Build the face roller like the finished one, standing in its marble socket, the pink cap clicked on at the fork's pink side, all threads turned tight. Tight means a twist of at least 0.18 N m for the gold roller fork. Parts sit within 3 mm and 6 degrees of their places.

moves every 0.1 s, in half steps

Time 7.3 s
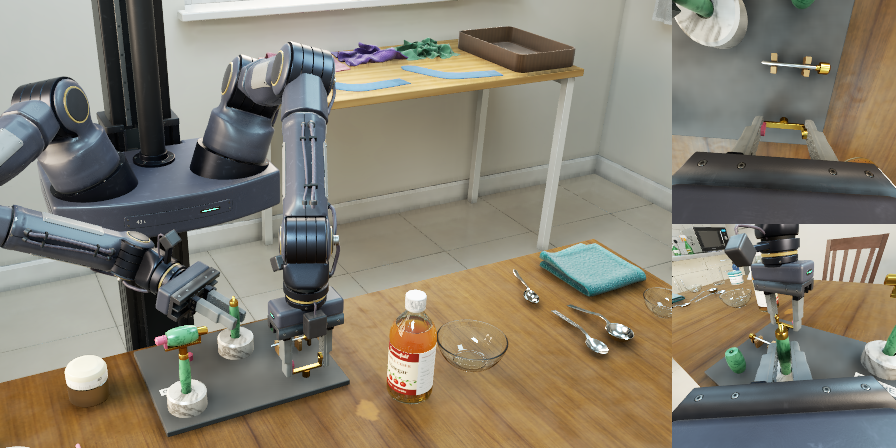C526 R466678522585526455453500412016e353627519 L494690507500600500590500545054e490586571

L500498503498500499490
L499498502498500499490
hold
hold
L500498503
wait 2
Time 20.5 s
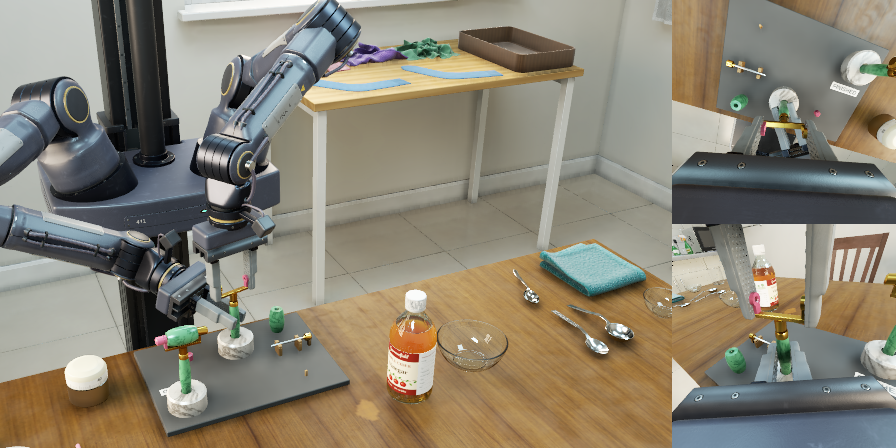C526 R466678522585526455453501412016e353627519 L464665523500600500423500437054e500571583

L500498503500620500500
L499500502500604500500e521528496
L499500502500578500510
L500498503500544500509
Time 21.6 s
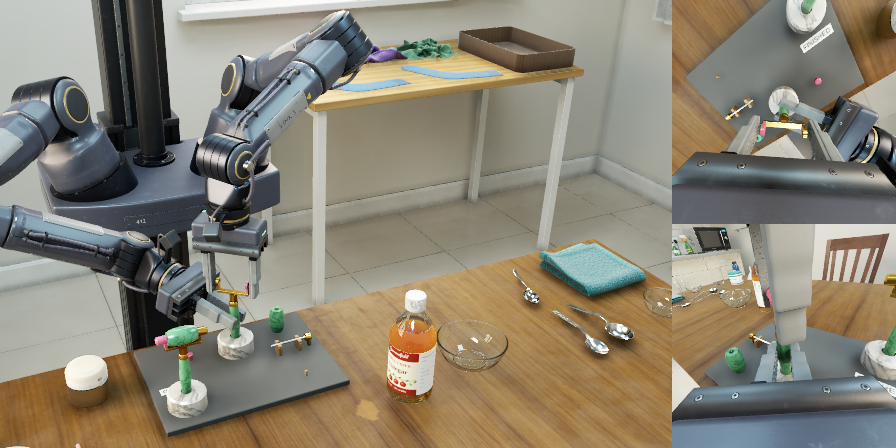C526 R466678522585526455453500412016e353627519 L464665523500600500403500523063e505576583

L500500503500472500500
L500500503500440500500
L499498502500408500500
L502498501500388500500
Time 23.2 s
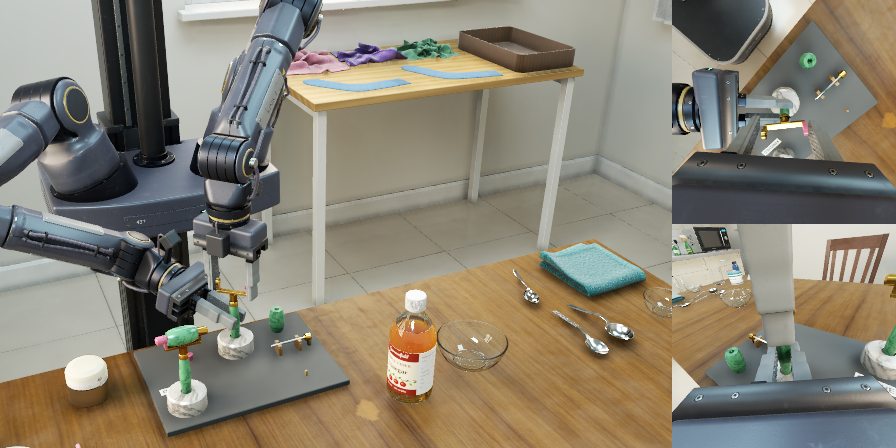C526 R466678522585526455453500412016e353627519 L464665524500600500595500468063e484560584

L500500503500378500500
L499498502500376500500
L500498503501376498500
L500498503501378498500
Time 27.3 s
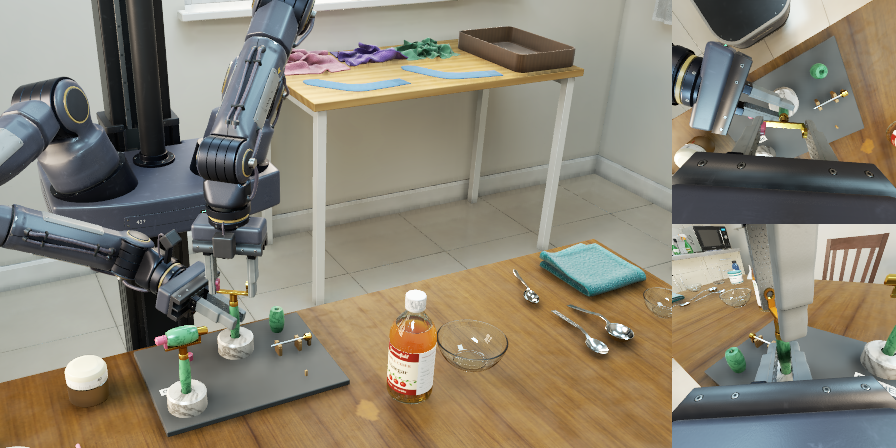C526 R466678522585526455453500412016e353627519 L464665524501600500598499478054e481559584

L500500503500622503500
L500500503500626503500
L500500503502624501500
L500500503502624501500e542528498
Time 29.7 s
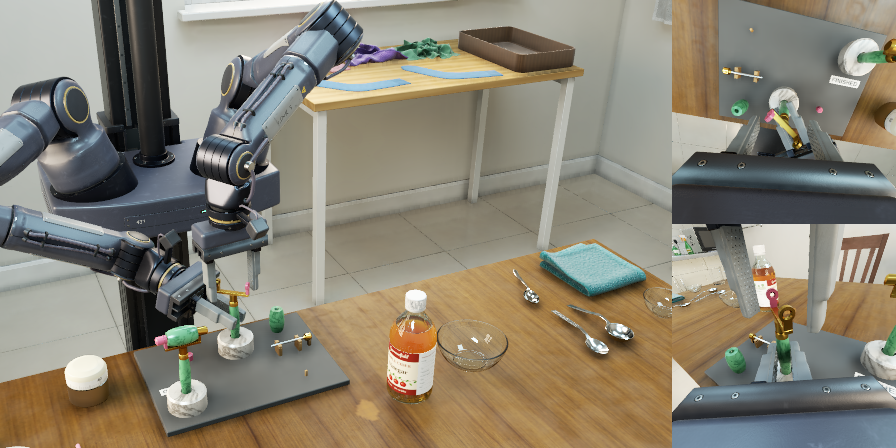C526 R466678522585526455453500412016e353627519 L464665523500600500422500437063e501572583

L502500501500376500500
L500498503500376500500
L499498502500378500500
L500498503500376500500
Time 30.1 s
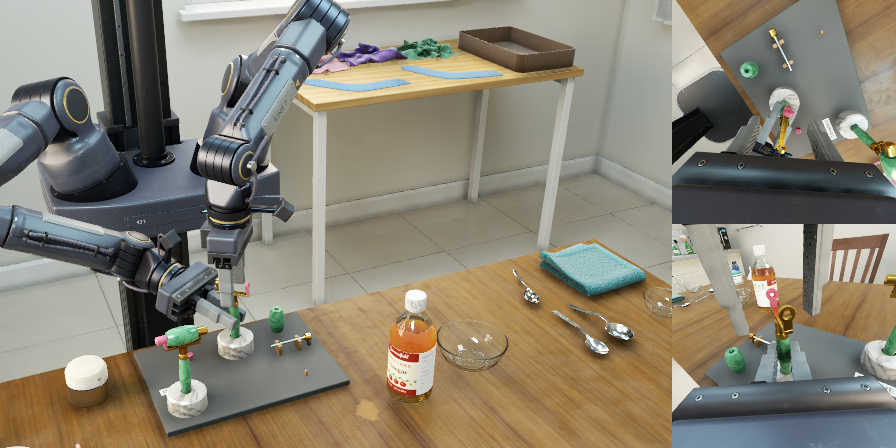C526 R466678522585526455453500412016e353627519 L464665523500600500500500400063e495567583

L500498503500378500500
L499498504500380500500
L499498502500376500500
L499498502500382500500
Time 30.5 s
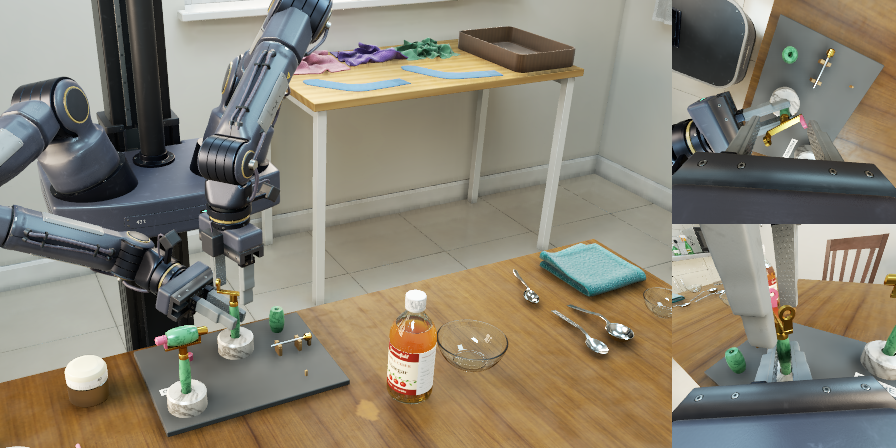C526 R466678522585526455453500412016e353627519 L464665524500600500569500427063e488562584

L500498503500398500500
L500498503500422500460
L500498503500454500460
L500500503500484500460
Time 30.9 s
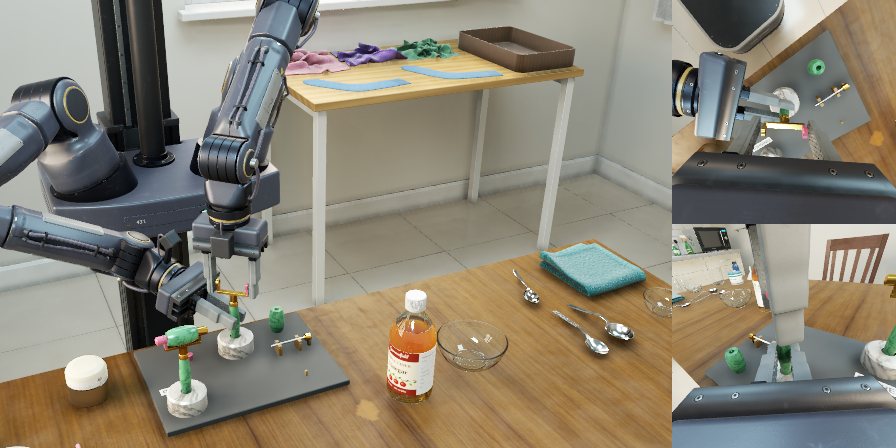C526 R466678522585526455453500412016e353627519 L464665524500600500597500478054e483560584

L500500503500498500460
L499500502500500500490
L499500502500500500490
L499500502500502500490
hold
L500500503500500500500
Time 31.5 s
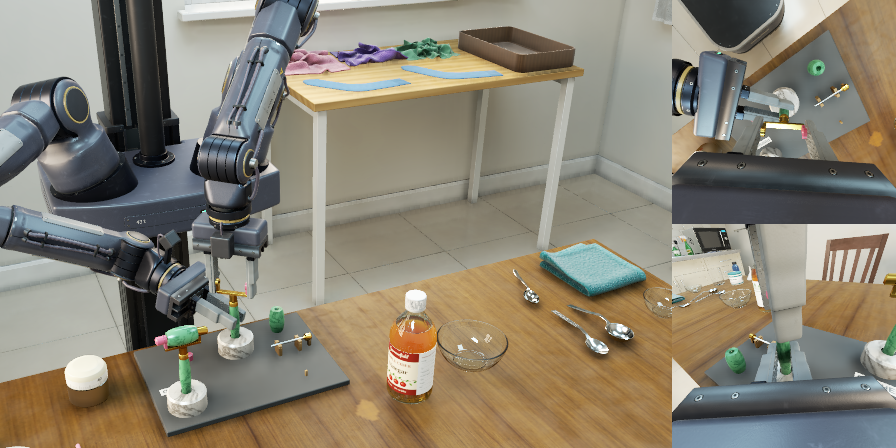C526 R466678522585526455453501412016e353627519 L464665524500600500597500477054e483560584

hold
hold
L500500503500522500500
L500500503500548500500e522512497
L500500503500572500500
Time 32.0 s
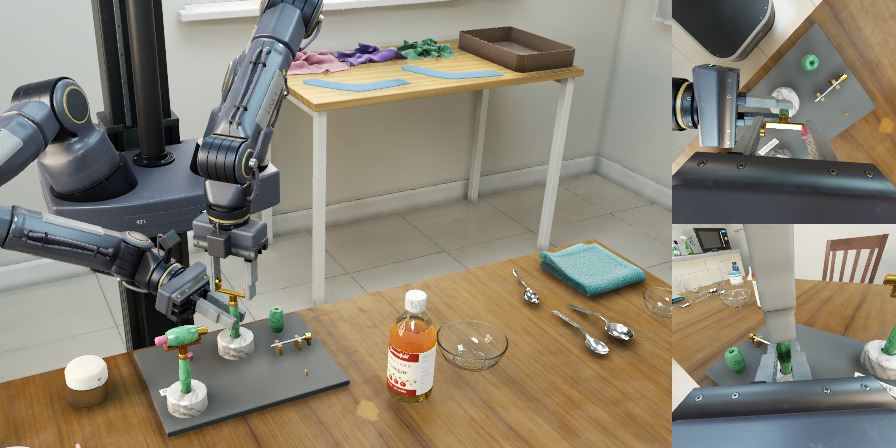C526 R466678522585526455453500412016e353627519 L464665524500600500590500457054e485560584

L500500503500586500500
L500500503500596500500
L499500502500598500500
L499500502500596500500
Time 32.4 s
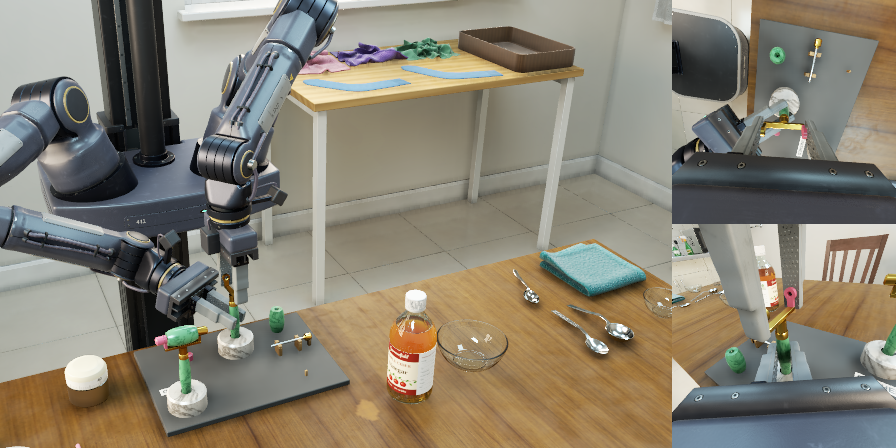C526 R466678522585526455453500412016e353627519 L464665524500600500543500410054e491563584

L499500502500596500500
L499500502500598500500
L500500503500598500500
L500500503499596502500
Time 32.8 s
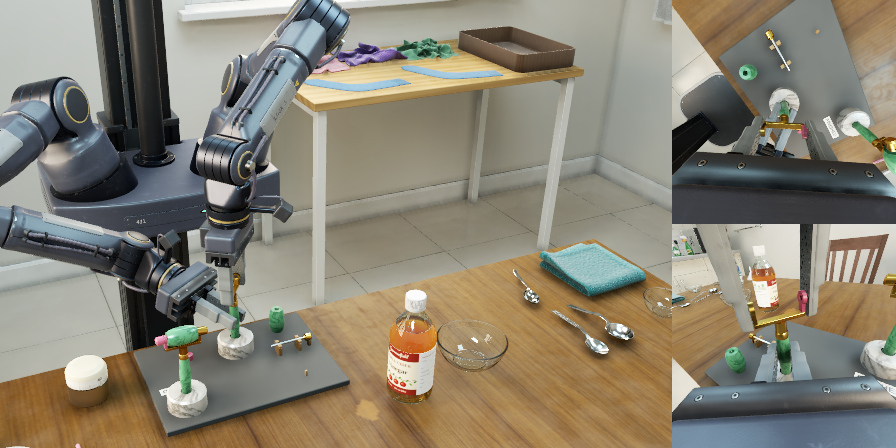C526 R466678522585526455453500412016e353627519 L464665524500600500474500403054e495567583

R502498501500498500500 L499500502500598503500
L499500502500596500500
R500498500500498500500 L499500502500592500500
R502498501500498500500 L499500502499572502500
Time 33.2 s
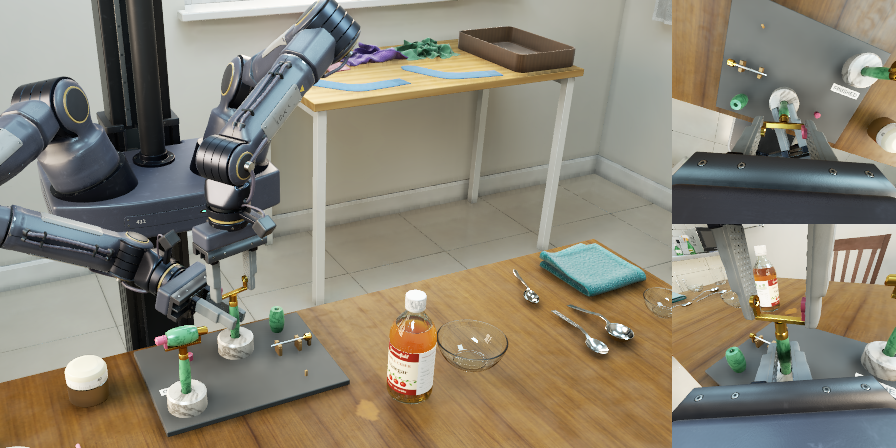C526 R466678522586526456454500411016e352627519 L464665523500600500420500439054e500571583

L500500503500548503500e517518498
R500498503500498500500 L500500503500534500500
L500500503500524500500
L499500504500514500500
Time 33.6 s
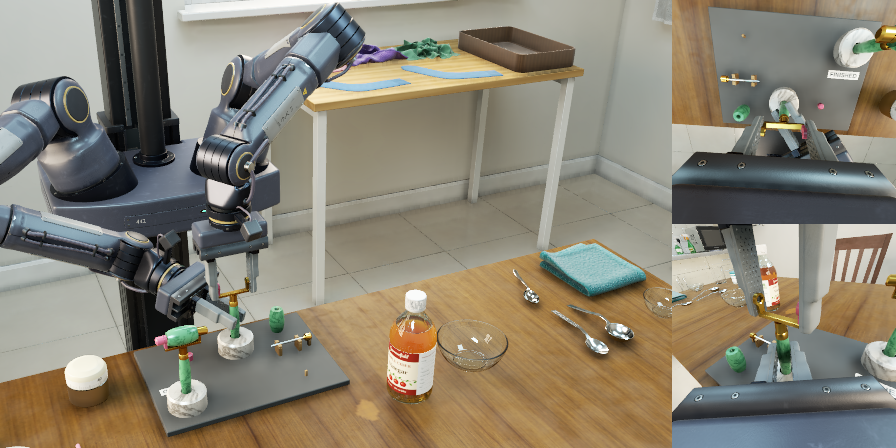C526 R466678522586526456455500411016e352626519 L464665523500600500409500458054e502573583

hold
L500500503
R502498501501498498500
hold
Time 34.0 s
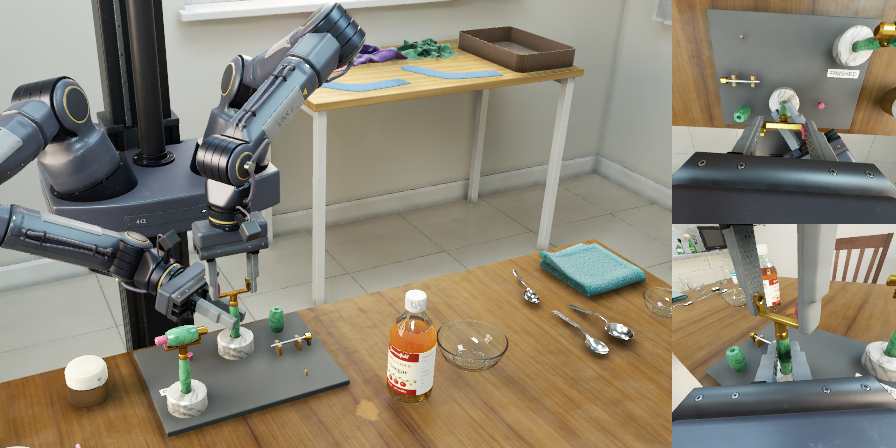C526 R466678522586526457455500411016e352626519 L464665523500600500409500459054e502573583

hold
R499498502500496500500
R499498502500494500500 L500500503500504500500
R500498503500492500500
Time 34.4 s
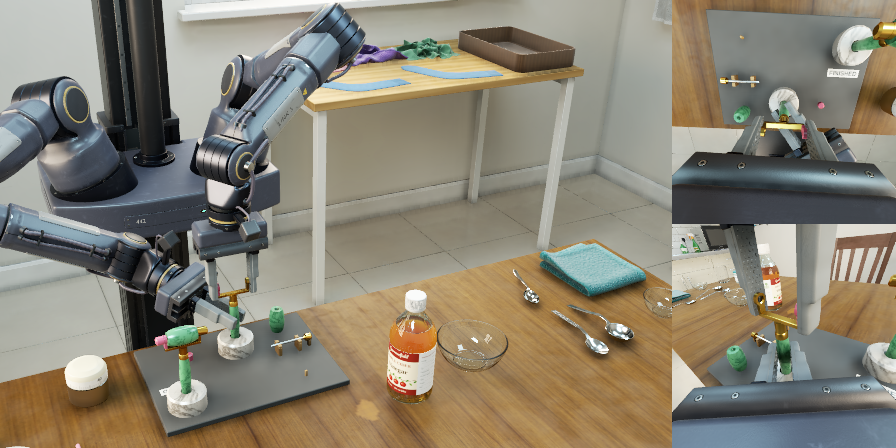C526 R466678522587527459457500410016e351626520 L464665523500600500408500460054e502573583

R500498503500492500500 L500500503500504500500
hold
hold
R500498503500496497500 L500500503500504500500
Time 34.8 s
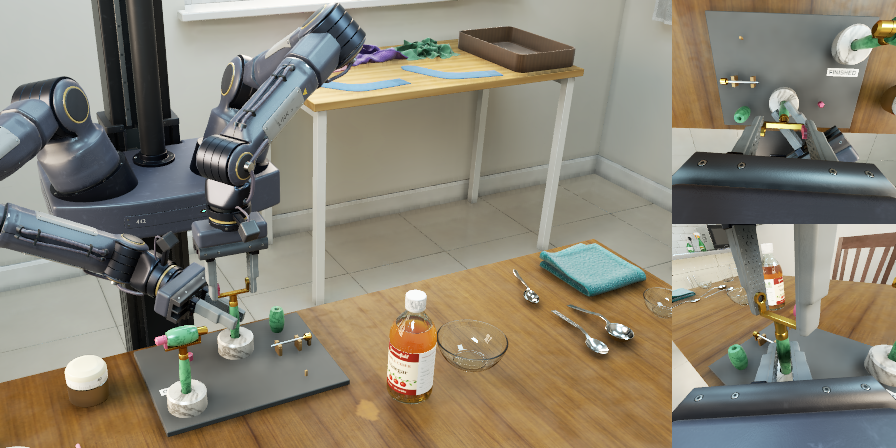C526 R466678522588527461460500408016e350625520 L464665523500600500408500461054e502573583

R500498503500492497500
R500498503500492500500 L500500503500504500500
R500500503500492500500 L500500503500504500500
hold
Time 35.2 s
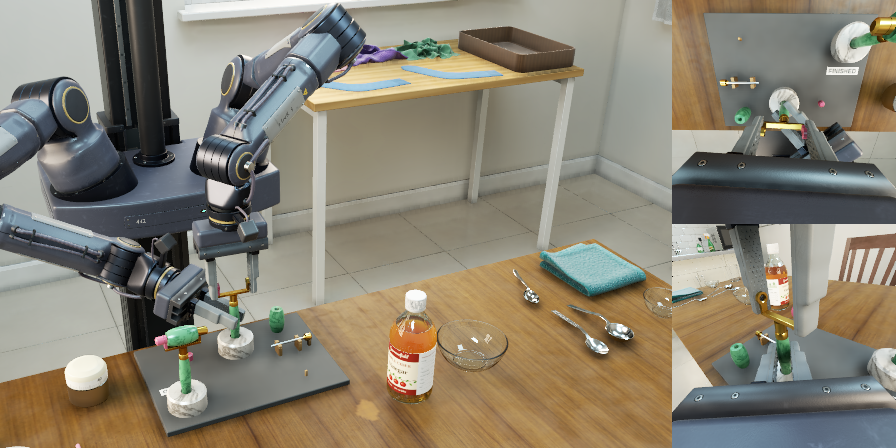C526 R466678523591526466465500406016e348625520 L464665523500600500407500463054e502573583

hold
hold
R500498503502496501500 L500502503
R500498503502492501500 L500506503
R500498503500490500500 L500508503502502501500
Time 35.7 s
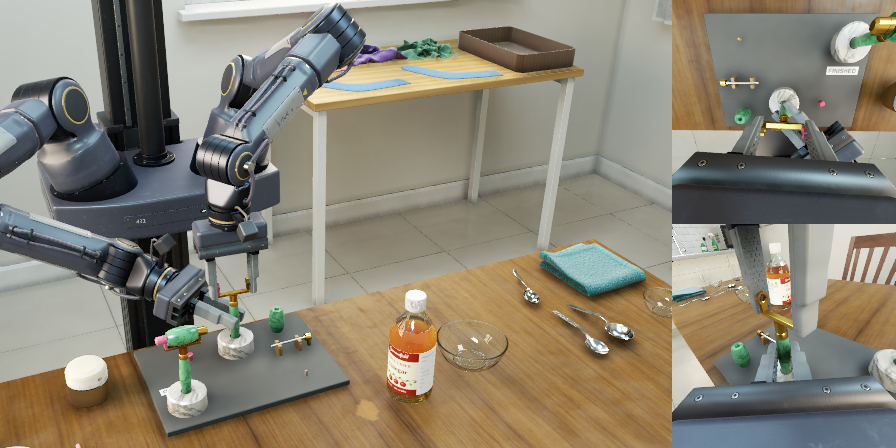C526 R466678523591526469467500405016e347625520 L464665523500600500407500463054e502573583

R500498503498490499500 L500508503500504500500
R500498503500492500500 L500510503500510500500
R500498503500494500500 L500510503500514500500
L500510503500516500500
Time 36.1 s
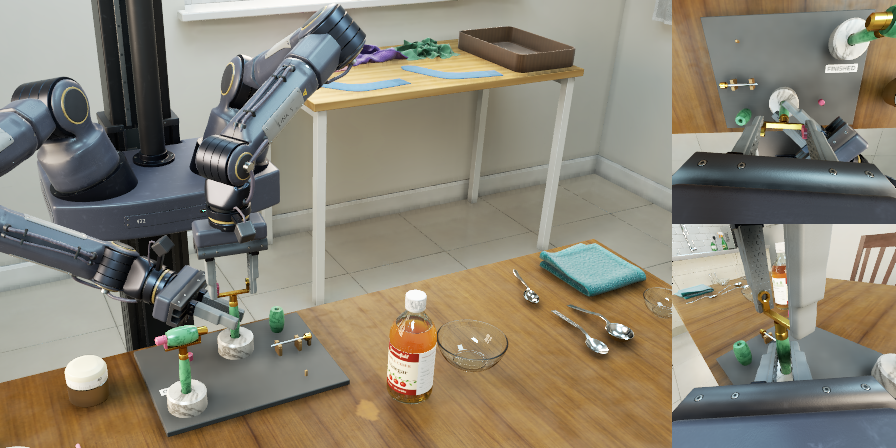C526 R466678523593526473472500404016e345625521 L464665523500600500405501468054e502573583

L500510503500516500500
R500498503500498500500 L500510503499512502500
hold
hold
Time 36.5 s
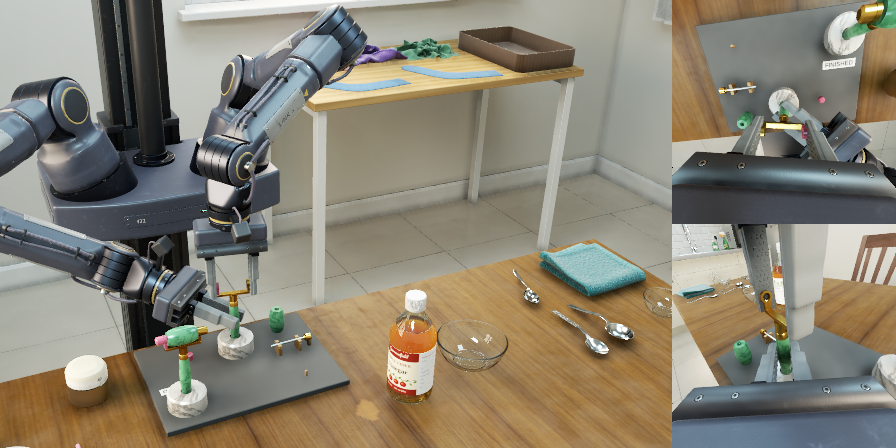C526 R466678523593526474473500404016e345625521 L464665523500600500403500475054e503574583

hold
R500498503500498500520
hold
hold
hold
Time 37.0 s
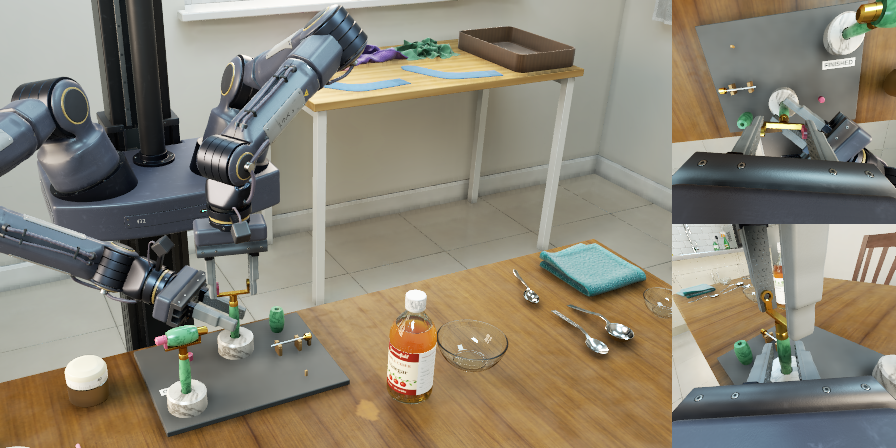C526 R466678523593526474473500404035e345625521 L464665523500600500403500475054e503574583

hold
hold
R495498504 L499506504500496500500
R484494505 L499502504500490500500
R474490510497502500508 L499500504500482500500
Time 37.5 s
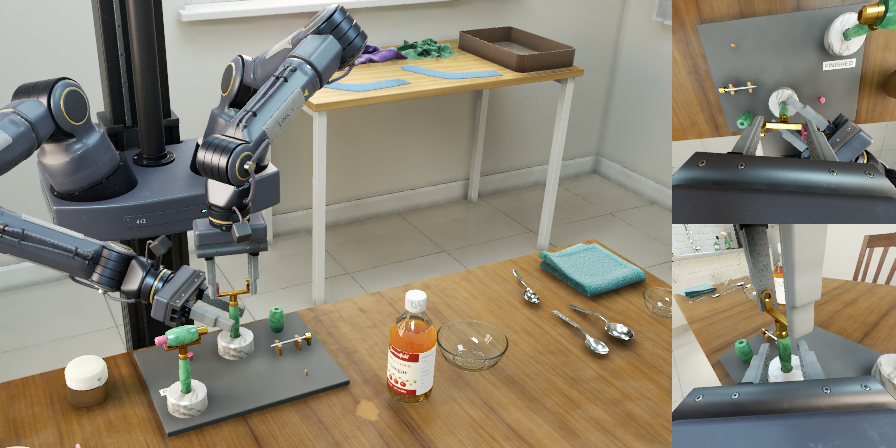C526 R465677523593526475474500404036e343625522 L464665523500600500404500473054e503573583

R472488516494504501500 L500500503502474501500
R473486525490504503500 L500498503502476501512
R476486527484506505500
R481484531478506508500e521468489
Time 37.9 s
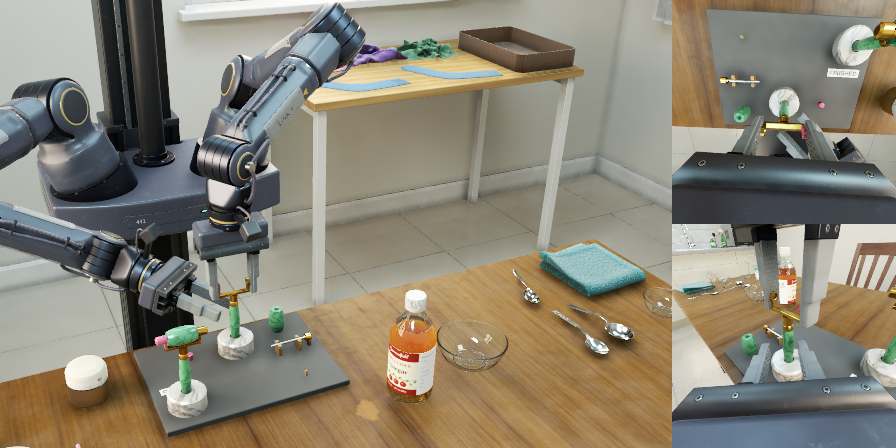C526 R459675527592526470471493405036e341621522 L464665523500600500409500459054e502573583

R487486533473504512500e541462484 L499498502500500500500
R493488535467502520500e559460480
R500492533460500525500e576458481
R507494531457496530500e584460484 L500496503500492500500
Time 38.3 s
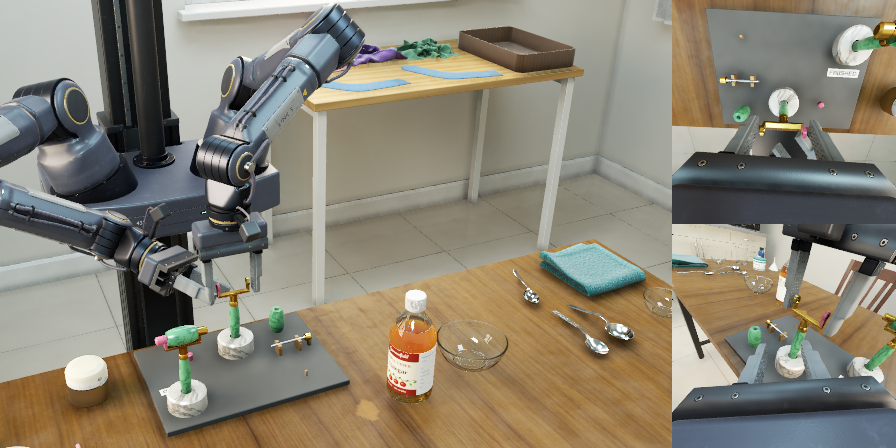C526 R457673534588530462471468410044e352613518 L464665523500600500409500459066e502573583

R509496527457494532500e588454488 L500492503500480500500
R510498526459490534500 L500488503500460500500
R511500521459488534500 L500480503500436500500
R511498519459486534500 L499470502498414499500
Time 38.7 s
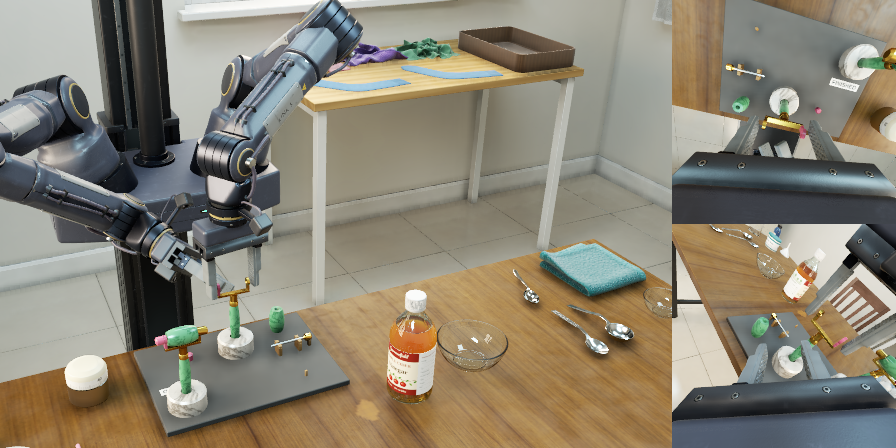C526 R459672538582537457488437423044e370603517 L464663524500600501423500436066e500570584

R509500517457484535500 L499464502498394499500e481470511
R509500515457484535500 L506468502500386503460e488470516
R509502515459484534500 L518476506501384508460e498472522
R510502513461482533500 L528488509499386514460e511476529
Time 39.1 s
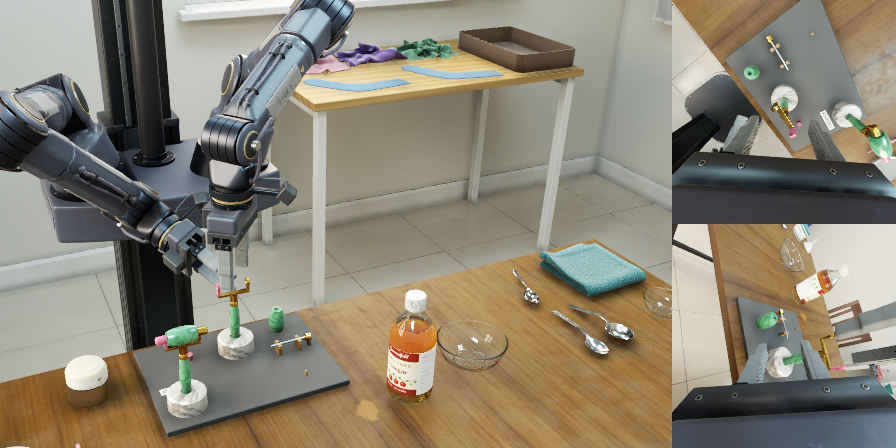C526 R461672541578543454515417446044e386593520 L465657524497600500491499400066e497563587

R511502511460482535500 L539498512500384520500
R511502511460482535500 L545506514500386526462
R513504510462482536500 L547510514503386528500
R511504509463482535500 L544514512509388530500
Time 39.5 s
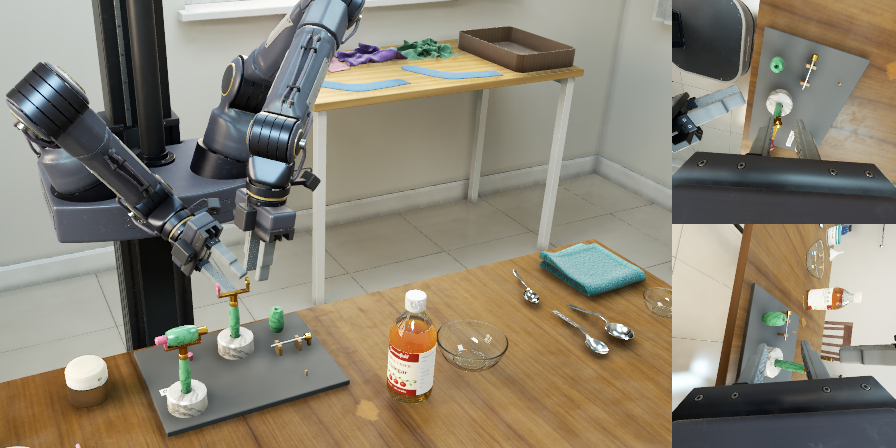C526 R464673543572549451542413475044e400584527 L474658526483598492567506426026e503559595

R512504507462480536500 L543514510513388533500
R512504507463480537500 L539518512519392535500
R514506505463480537500 L538518509522390537500
R514506505466480537500 L537522508526394538500
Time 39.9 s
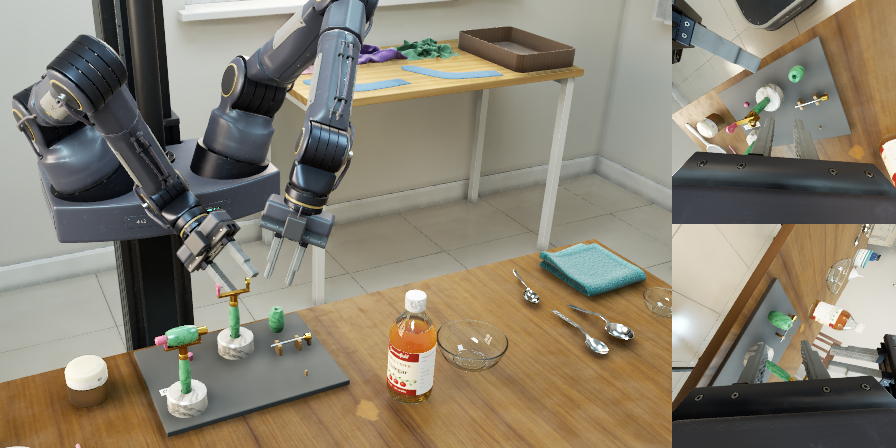C526 R467674545566553447565424506044e412577537 L483661528468593484595532499024e509560600

R513508503468478538500 L534524509529398541500
R514508501468478538500 L532526507534398544500
R516508499466478540500 L532528507539398548500
R516508499469480539500 L529530505542402548500
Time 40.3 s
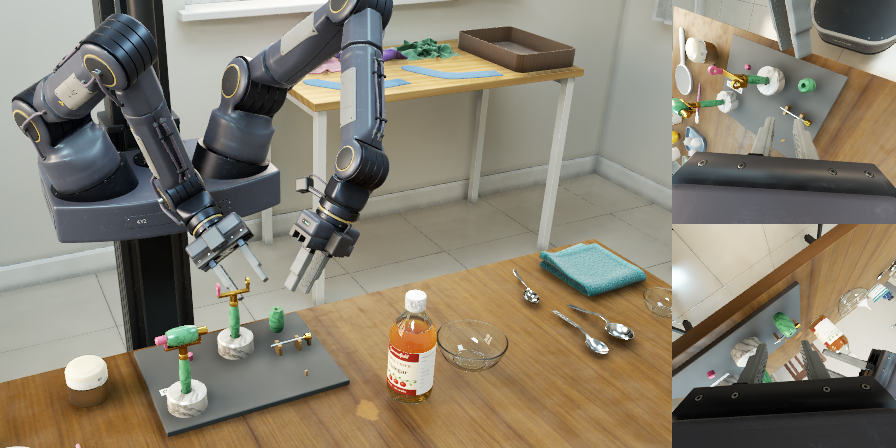C526 R470676545559558444580449533044e422571549 L490667529454586477555548568024e515565602

R516510499474480540500 L528534504546406548500
R515510497476482537500 L526536502549410551500
R515510497480482532500 L523534503549418551500
R514508498484484531500 L519534502544430544500
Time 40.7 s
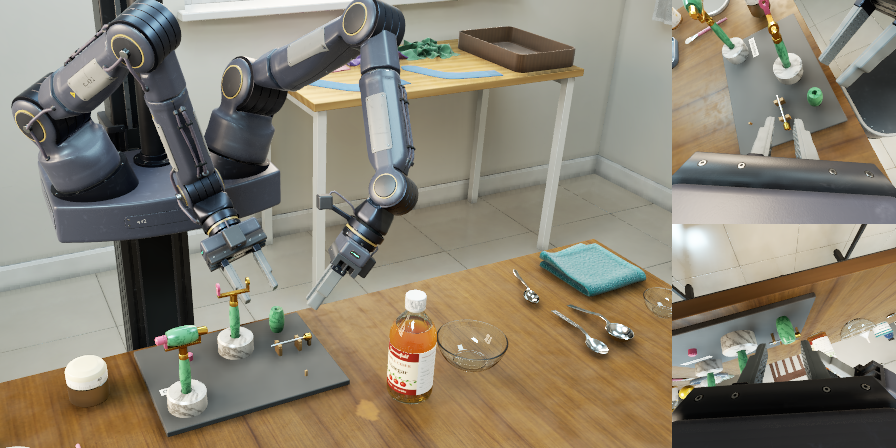C526 R474679544551562441584479550044e428568559 L496674530441575471485526596024e520573600

R510508497486486527500 L512532501536446535500
R508506499488490521500 L501532498524464524500
R507506498492492517500 L495538496513480513500
R504502498496494512500 L492534497506490505500
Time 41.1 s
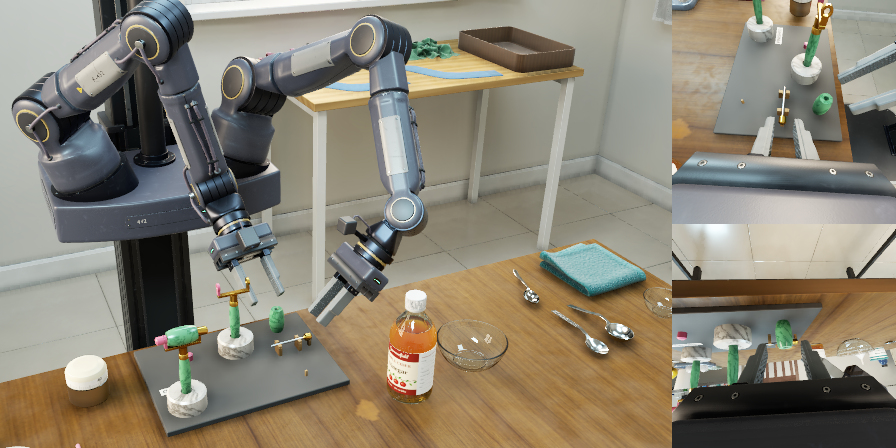C526 R476680544546565439581497558044e432567566 L498682529436570467455501589024e523581598

hold
L497502500
hold
hold
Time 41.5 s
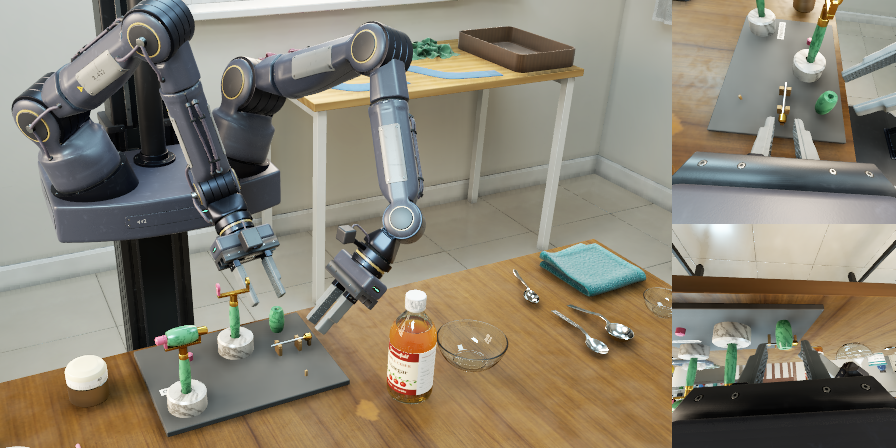C526 R477680543545566440581500559044e432567566 L497684529436570467454500589024e523582597

hold
hold
R496500499 L496498499
hold
L496498499
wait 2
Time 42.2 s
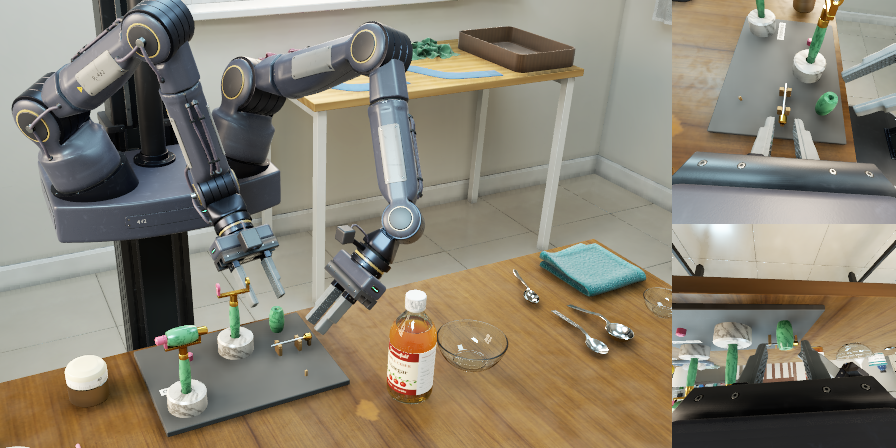C526 R476681543545566440581500559044e432567566 L497684529436570467454500589024e523582597

R504508495498500499496 L494510498500504500497
R509518489 L491522493500506500500
R513528480 L488528493
R518532474 L488524496500502500500
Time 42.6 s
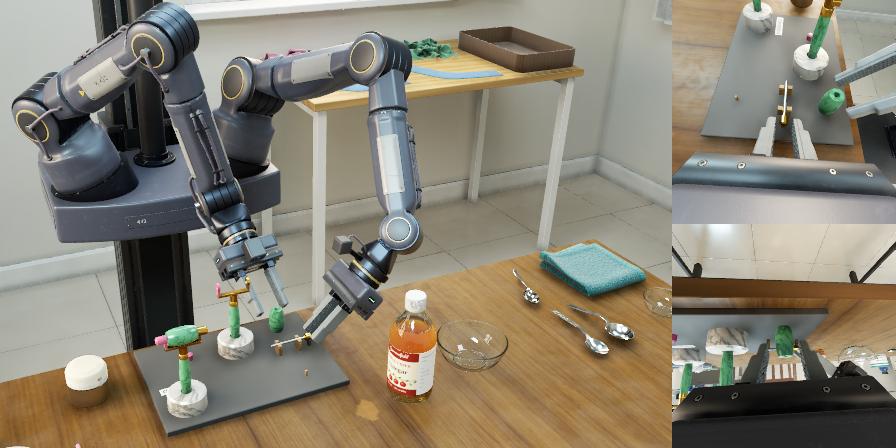C526 R479685540545565439581500559040e434571565 L495689528435569469456500590021e523586594

R516530477 L492512497
R512522484
R505512491 L497498500
hold
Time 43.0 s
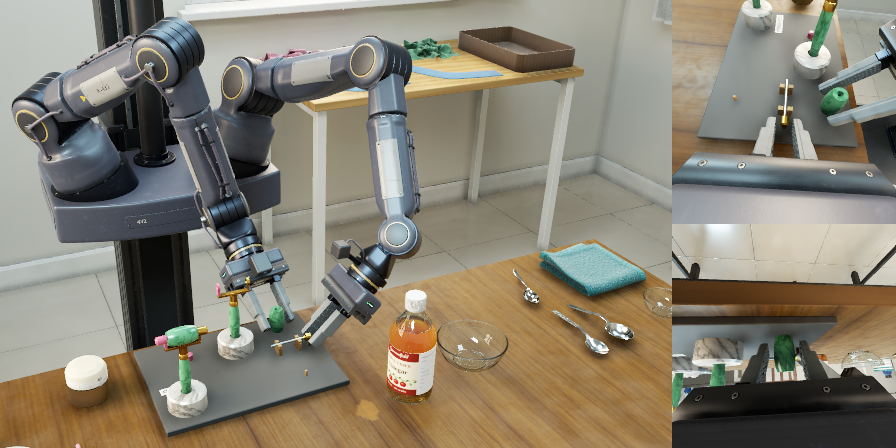C526 R481689537545565439581500559040e436576563 L495690527435569469457500590021e523588593

R500498500500500500500
R499496502500500500460 L499498502500500500479
hold
hold
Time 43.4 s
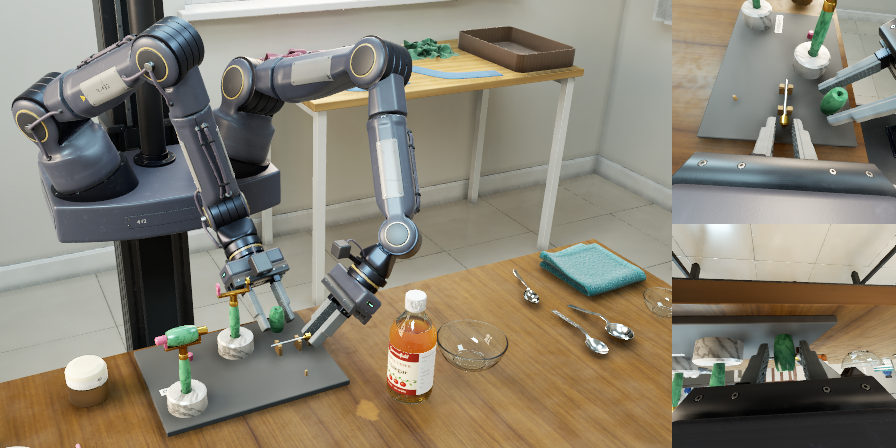C526 R481689537545565439581500559033e436576563 L495690528435569469457500590016e523588593

hold
hold
hold
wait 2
R499480502 L497490500
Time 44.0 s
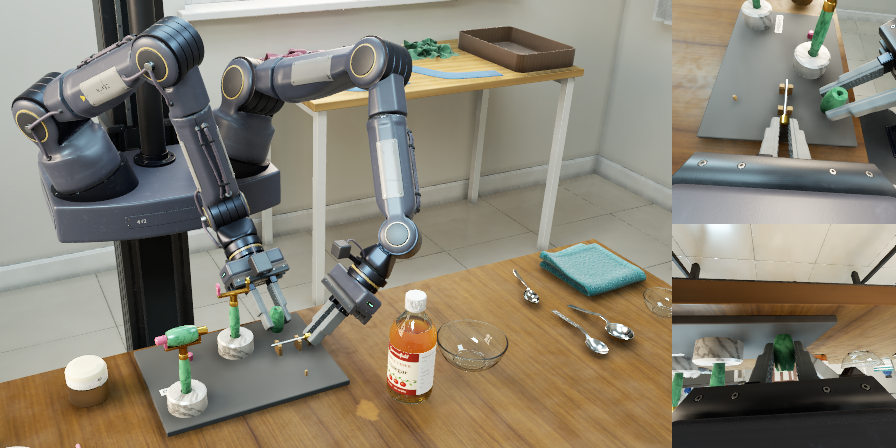C526 R481689537545565439581500559025e436576563 L495690528435569469457500590011e523588593

R497458500501500498500 L497482500
R490432500504500488500 L498474503
R480418497512500474500 L496474505e500482510
R469412491528508461500 L496468505e500480513
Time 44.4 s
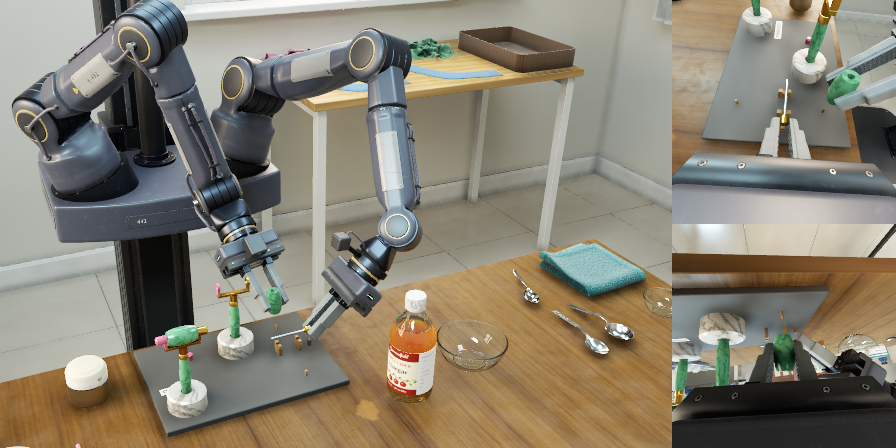C526 R480677537550564442580491559025e427566561 L495686528435569469457500590011e522584595

R461412488545518452500 L497462508
R459424484558528454500 L496460512
R464442485565536462500 L495460514
R468456483571542471500 L496460515500502500500
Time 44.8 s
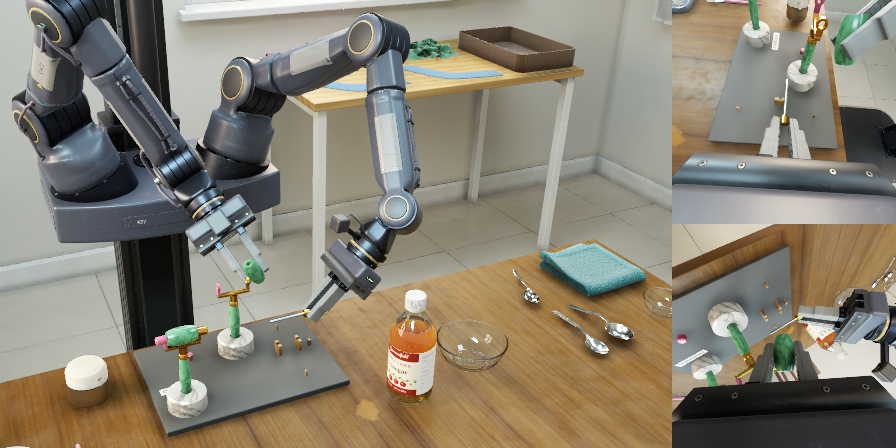C526 R472662533561566456579447531025e399555547 L494678530435569469456500590011e522578598

R472468484570542478500 L496460515
R477476484571542484500 L496462515
R478484486574544487500 L495462514
R480488490573542488500 L493464512
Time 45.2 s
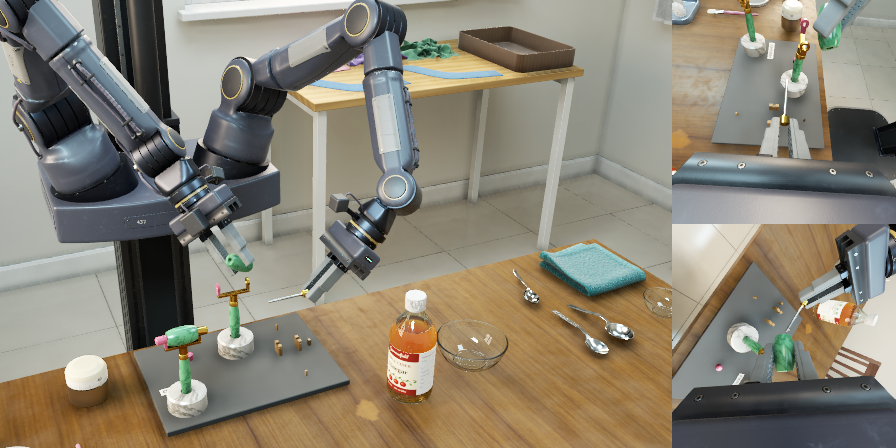C526 R467657530559577475573436475025e384550547 L494671533435570469457500590011e520571602

R485490491573542488500 L490466513
R488490493575540488500 L487470510
R491490493573536488500 L484474508
R492496494564530489500 L482480504
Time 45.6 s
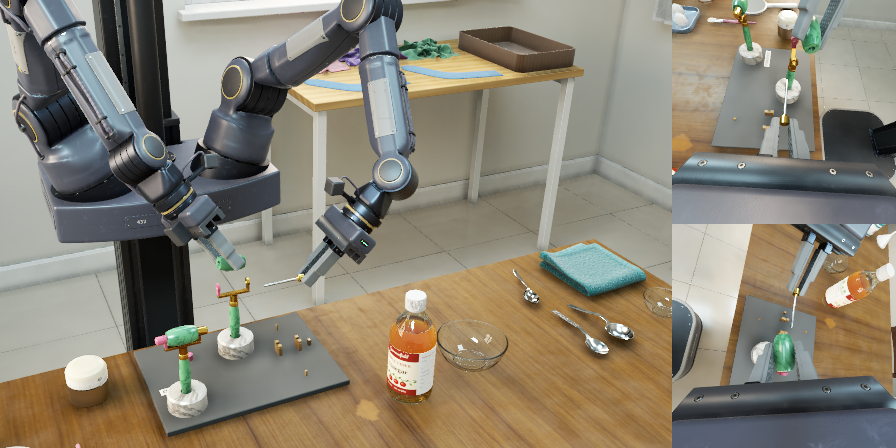C526 R465655528561579496556454431025e388546553 L492665534435570469457500590011e518566605

R496500492550524491500 L480486502
R501510486532514495500 L480490502
R505516481518506496500 L483492502
R504514488507502498500 L489494501
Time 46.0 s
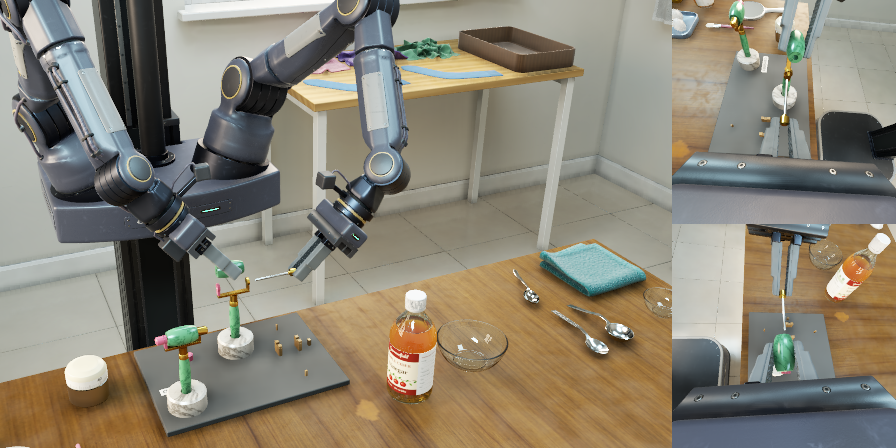C526 R465657525566574512542477412025e390551548 L488662535435570469457500590011e517564606

R501504496
hold
hold
hold
hold
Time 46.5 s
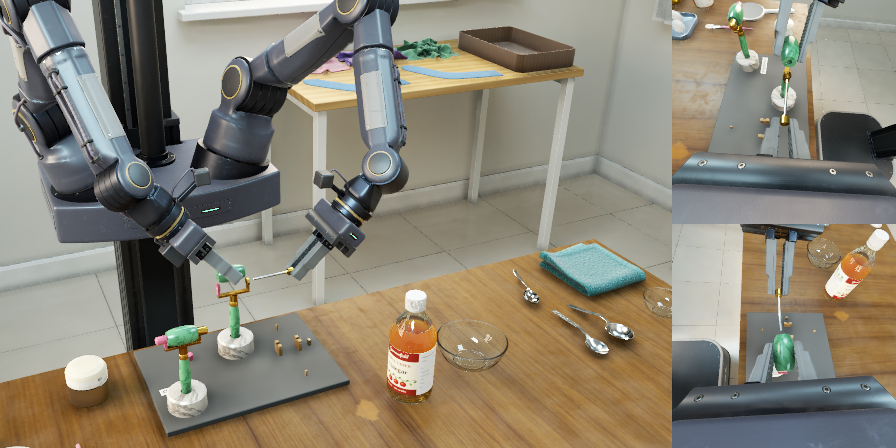C526 R465658524566574512542478412025e390551548 L487662535435569469457500590011e517564606

R500498503
hold
hold
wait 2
R502502501
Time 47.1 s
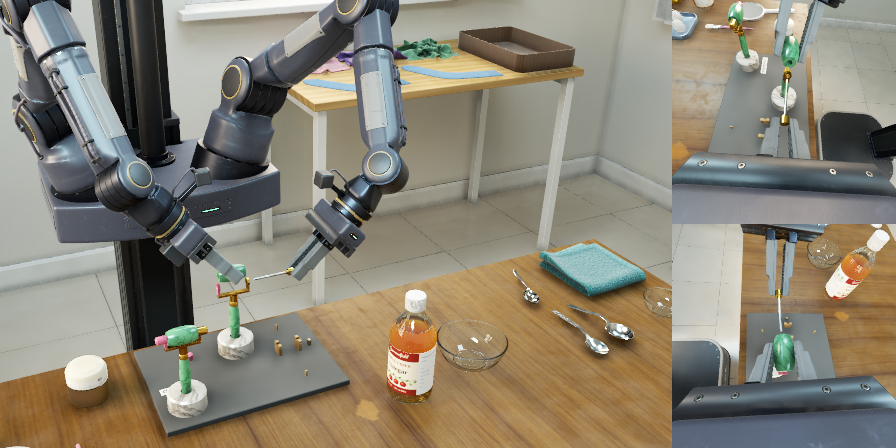C526 R465658524566574512542477412025e391551548 L487662535435569469457500590011e517564605

R502506501501500498500 L497500500
R502508501
R499508502 L494498501
R497508500
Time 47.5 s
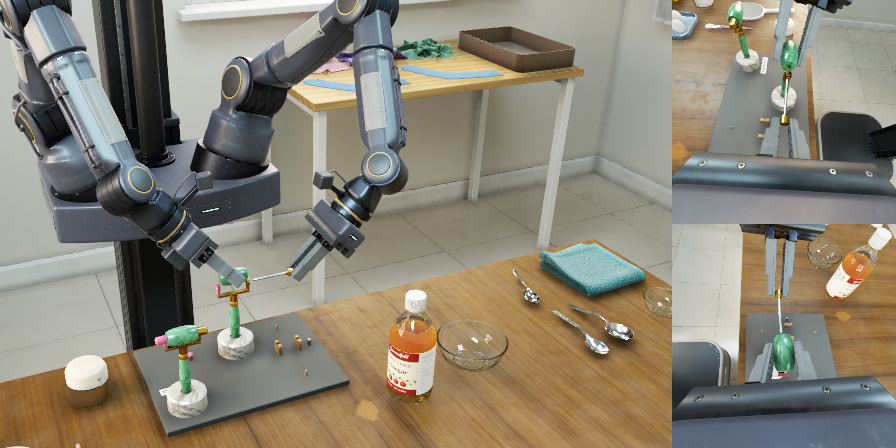C526 R466659524567573513542478412025e391553546 L487662534435569469457500590011e517564605

R496508502 L496498502
R499510502 L497500500
R499510502
R499508502 L496498499
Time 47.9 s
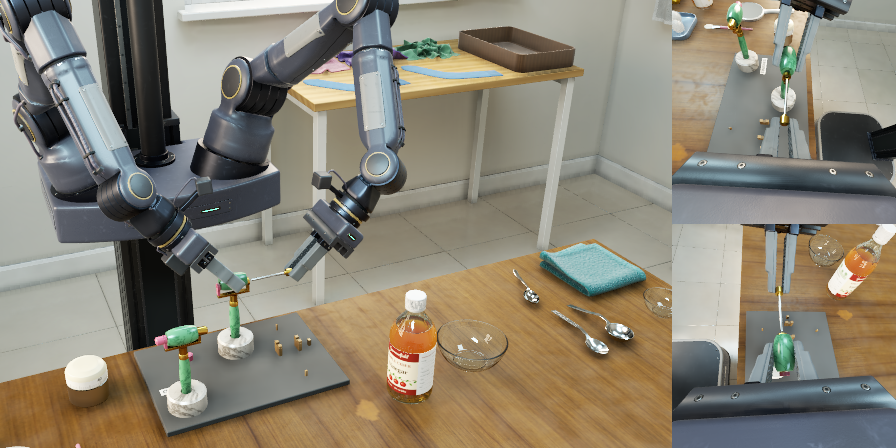C526 R466661524567573513542478412025e391554545 L487662534435569469457500590011e517564605

R499506502
R499504502
hold
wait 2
L497500500
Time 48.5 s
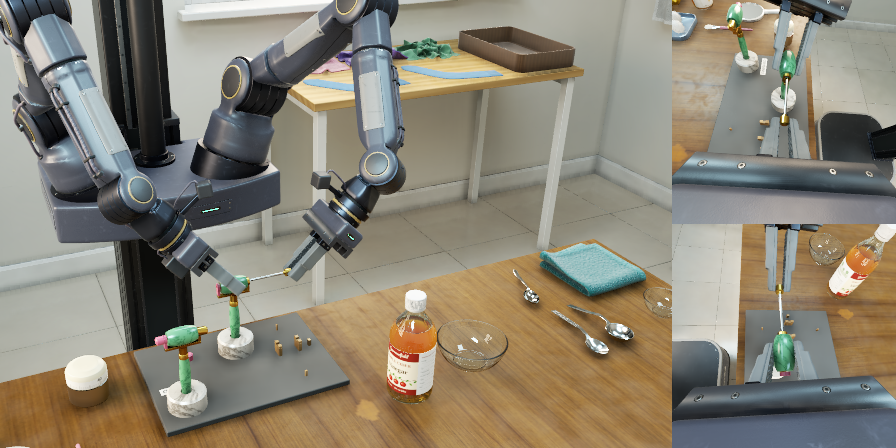C526 R466663524567573513542478412025e391555544 L486662534435569469457500590011e516564605

L491498498
L487498497
L487498497
L490498497
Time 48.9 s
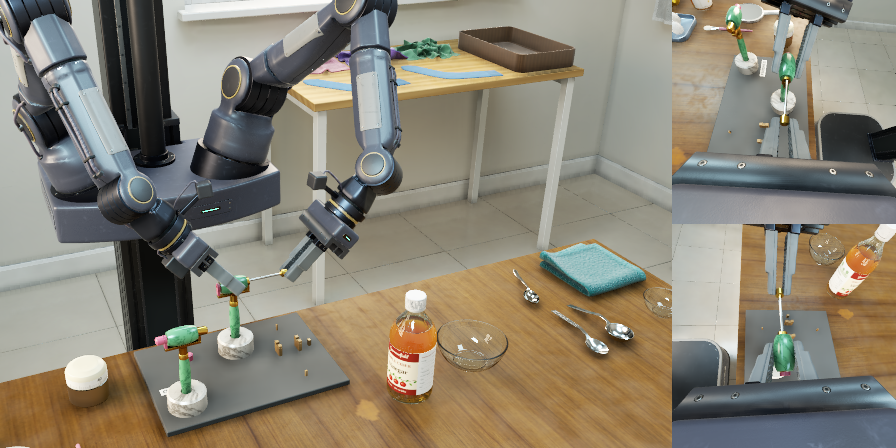C526 R466663524567573513542478412025e391555544 L485662533435570469457500590011e516564604

L488498496
L487498497
L487498497
L488498496
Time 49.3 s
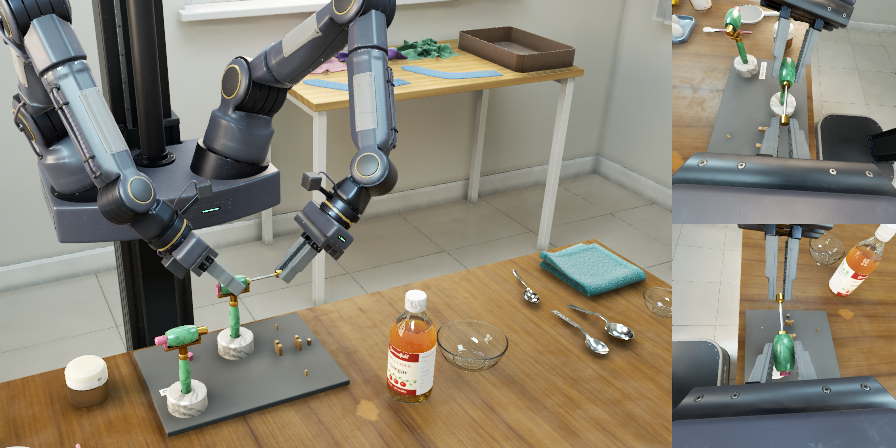C526 R466663524567573513542478412025e391555544 L483662533435570469457500590011e515564604

L488498496
L490498497
L488500499
L487500497
